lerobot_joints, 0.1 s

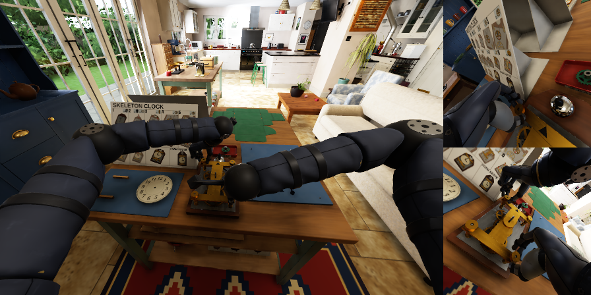R joints 103 21 -102 125 59 -86 106, 437 -5 85, 0 0 -100, 100 3 0, 24, tips 14 28 124, 24 68 125, 6 66 125, -11 43 55, -22 42 50. L joints 96 16 -100 80 66 -103 121, 613 113 85, 0 0 -100, -51 -86 0, 20, tips 15 -29 124, 24 -63 126, 6 -65 125, -10 -41 66, -21 -39 59. Torso joints 576. Base. Camera 137 6 509, 80 5 -60, 6 -100 0
{"right_j1.pos": 102.9, "right_j2.pos": 20.5, "right_j3.pos": -102.4, "right_j4.pos": 125.1, "right_j5.pos": 59.2, "right_j6.pos": -85.8, "right_j7.pos": 106.4, "right_grip.pos": 25, "right_thumb_x.pos": 14.4, "right_thumb_y.pos": 27.7, "right_thumb_z.pos": 123.9, "right_index_x.pos": 24.1, "right_index_y.pos": 67.9, "right_index_z.pos": 125.4, "right_middle_x.pos": 6.2, "right_middle_y.pos": 66.4, "right_middle_z.pos": 124.7, "right_ring_x.pos": -10.5, "right_ring_y.pos": 43.4, "right_ring_z.pos": 55.5, "right_little_x.pos": -22.1, "right_little_y.pos": 41.8, "right_little_z.pos": 50.4, "left_j1.pos": 96.3, "left_j2.pos": 16.1, "left_j3.pos": -99.7, "left_j4.pos": 80.3, "left_j5.pos": 66.1, "left_j6.pos": -103.2, "left_j7.pos": 121.0, "left_grip.pos": 20, "left_thumb_x.pos": 15.3, "left_thumb_y.pos": -29.2, "left_thumb_z.pos": 124.3, "left_index_x.pos": 23.8, "left_index_y.pos": -63.2, "left_index_z.pos": 125.5, "left_middle_x.pos": 5.9, "left_middle_y.pos": -64.6, "left_middle_z.pos": 125.3, "left_ring_x.pos": -10.1, "left_ring_y.pos": -40.8, "left_ring_z.pos": 66.2, "left_little_x.pos": -21.1, "left_little_y.pos": -39.3, "left_little_z.pos": 59.4, "t1.pos": 575.7, "forward.pos": 0.0, "left.pos": 0.0, "turn_left.pos": 0.0}

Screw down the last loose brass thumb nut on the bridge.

{"right_j1.pos": 103.8, "right_j2.pos": 29.5, "right_j3.pos": -104.3, "right_j4.pos": 126.9, "right_j5.pos": 57.9, "right_j6.pos": -66.2, "right_j7.pos": 79.6, "right_grip.pos": 27, "right_thumb_x.pos": 14.5, "right_thumb_y.pos": 27.1, "right_thumb_z.pos": 124.0, "right_index_x.pos": 24.1, "right_index_y.pos": 68.4, "right_index_z.pos": 125.5, "right_middle_x.pos": 6.2, "right_middle_y.pos": 66.8, "right_middle_z.pos": 124.7, "right_ring_x.pos": -10.5, "right_ring_y.pos": 42.4, "right_ring_z.pos": 56.5, "right_little_x.pos": -21.3, "right_little_y.pos": 40.9, "right_little_z.pos": 51.0, "left_j1.pos": 97.8, "left_j2.pos": 24.5, "left_j3.pos": -100.8, "left_j4.pos": 91.9, "left_j5.pos": 60.6, "left_j6.pos": -89.3, "left_j7.pos": 102.2, "left_grip.pos": 3, "left_thumb_x.pos": 16.3, "left_thumb_y.pos": -40.2, "left_thumb_z.pos": 121.3, "left_index_x.pos": 22.8, "left_index_y.pos": -58.2, "left_index_z.pos": 123.5, "left_middle_x.pos": 5.9, "left_middle_y.pos": -57.6, "left_middle_z.pos": 123.3, "left_ring_x.pos": -10.1, "left_ring_y.pos": -40.8, "left_ring_z.pos": 63.2, "left_little_x.pos": -21.1, "left_little_y.pos": -39.3, "left_little_z.pos": 56.4, "t1.pos": 575.0, "forward.pos": 0.0, "left.pos": 0.0, "turn_left.pos": 0.0}
